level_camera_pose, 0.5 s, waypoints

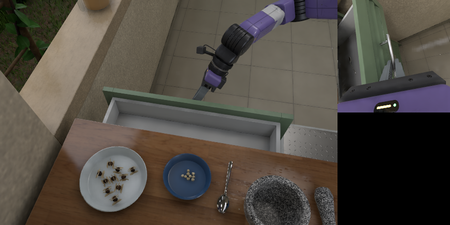R 54 804 565, -49 82 -30, 19 44 88, 12. Camera 837, -4 84 55, 100 5 0
R513701391451582470519544588012

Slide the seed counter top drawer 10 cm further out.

R514701392451582470519543588030
